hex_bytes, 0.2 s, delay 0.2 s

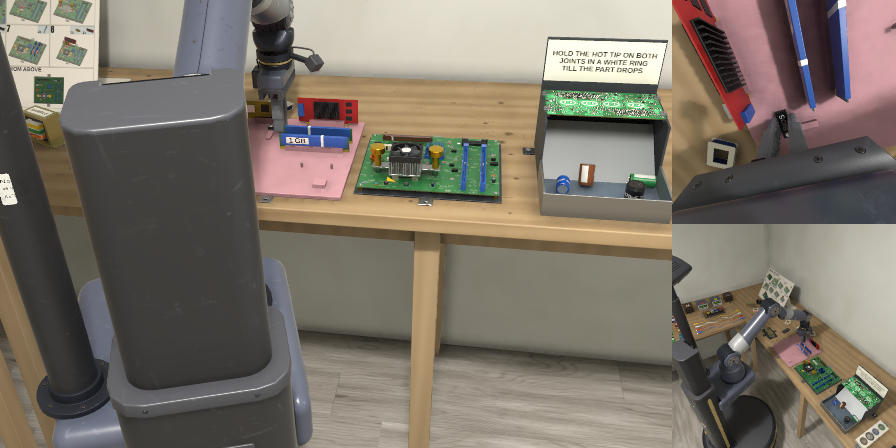R -130 644 1335, 0 100 0, -17 0 -99, 14. Base. Camera 1469, -2 55 83, 100 3 0

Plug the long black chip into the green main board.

8AB80D68D800800800F05800800800
